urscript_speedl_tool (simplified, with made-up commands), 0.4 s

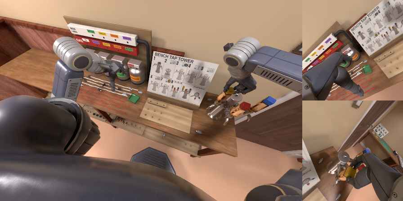R 393 394 307, 0 100 0, 100 0 -1, 26, tips 17 25 124, 24 66 126, 6 66 125, -10 43 56, -22 41 51. L -161 376 357, 0 100 0, -33 0 -94, 96, tips 15 12 123, 21 -106 124, 4 -106 125, -13 -107 122, -28 -104 102. Base. Camera 1506, 0 85 53, 100 0 0

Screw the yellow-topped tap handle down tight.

right: speedl(in_tool([-0.003, 0.004, -0.002, 0.00, 0.01, -1.02]), a=5)
right: rq_move(226)
right: set_thumb([-0.004, 0.000, 0.001])
right: set_index([0.000, 0.000, 0.000])
right: set_middle([0.001, 0.002, -0.001])
right: set_ring([0.000, 0.000, 0.000])
right: set_little([0.000, 0.000, 0.000])
left: speedl(in_tool([0.002, 0.001, -0.001, 0.00, 0.00, 0.00]), a=5)
left: rq_move(0)
left: set_thumb([0.000, 0.000, 0.000])
left: set_index([0.000, 0.000, 0.000])
left: set_middle([0.000, 0.000, 0.000])
left: set_ring([0.000, 0.000, 0.000])
left: set_little([0.000, 0.000, 0.000])
set_base([0.000, 0.000, 0.000])
